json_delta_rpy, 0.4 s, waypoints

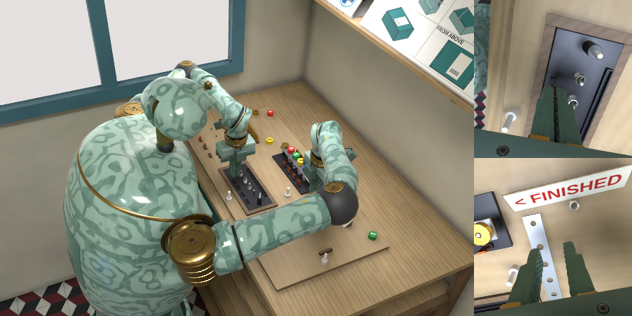R 560 -26 82, 0 0 -100, 1 -100 0, 25. L 388 166 61, 0 -1 -100, 100 0 0, 2. Base. Camera -89 -834 1080, 33 68 -65, 91 -41 2

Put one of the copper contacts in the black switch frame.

{"right": {"position": {"x": 33.5, "y": -33.8, "z": -16.2}, "rotation": {"roll": -0.2, "pitch": 0.1, "yaw": 0.0}}, "left": {"position": {"x": -0.4, "y": 0.8, "z": -3.4}, "grip": 0.00}}
